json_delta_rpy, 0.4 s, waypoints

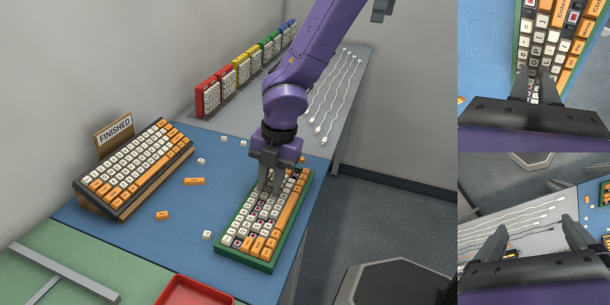R 351 -60 1146, 0 0 -100, 0 100 0, 94. L 420 369 863, 4 4 -100, -99 -12 -5, 22. Camera 196 877 1320, 45 -69 -56, -84 -54 0

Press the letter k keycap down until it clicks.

{"right": {"position": {"x": 2.7, "y": 1.7, "z": -0.6}, "rotation": {"roll": -0.1, "pitch": 0.2, "yaw": -0.1}}, "left": {"position": {"x": 1.6, "y": 2.5, "z": 10.8}, "rotation": {"roll": -0.1, "pitch": 0.3, "yaw": -1.0}, "grip": 0.24}}
